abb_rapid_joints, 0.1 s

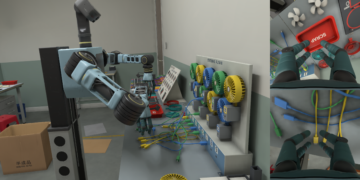R joints 51 32 -83 119 55 -94 156, 321 -56 846, 0 0 -100, 31 -95 0, 22, tips 18 -19 131, 19 19 131, -19 19 131, -19 -19 131. L joints 63 82 -67 125 84 -88 -76, 377 320 964, 0 0 -100, 48 88 0, 26, tips 18 21 131, 19 -21 131, -19 -21 131, -19 21 131. Torso joints 728. Base. Camera 304 -1063 1288, -2 98 -22, 100 0 -7
T_ROB_R: MoveAbsJ [51.2,31.8,-82.6,119.3,54.9,-93.9,156.3], vmax, fine, tool0;
T_ROB_R: g_MoveTo 22.0;
T_ROB_R: Set_thumb [18.4,-18.9,131.5];
T_ROB_R: Set_index [18.6,19.3,130.9];
T_ROB_R: Set_middle [-18.6,19.1,131.1];
T_ROB_R: Set_ring [-18.6,-19.0,131.3];
T_ROB_L: MoveAbsJ [62.6,82.1,-67.4,125.4,84.0,-88.3,-76.1], vmax, fine, tool0;
T_ROB_L: g_MoveTo 25.6;
T_ROB_L: Set_thumb [18.5,21.0,131.4];
T_ROB_L: Set_index [18.6,-20.9,131.1];
T_ROB_L: Set_middle [-18.6,-20.7,131.2];
T_ROB_L: Set_ring [-18.6,20.9,131.0];
Set_torso [728.0];
Set_base [0.0,0.0,0.0];

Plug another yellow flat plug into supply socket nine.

T_ROB_R: MoveAbsJ [49.4,32.4,-83.3,118.3,51.8,-91.6,158.7], vmax, fine, tool0;
T_ROB_R: Set_index [18.6,18.6,131.1];
T_ROB_R: Set_middle [-18.6,18.8,131.2];
T_ROB_R: Set_ring [-18.6,-18.6,131.5];
T_ROB_L: Set_thumb [18.4,20.8,131.3];
T_ROB_L: Set_index [18.6,-21.4,131.4];
T_ROB_L: Set_middle [-18.6,-20.6,131.2];
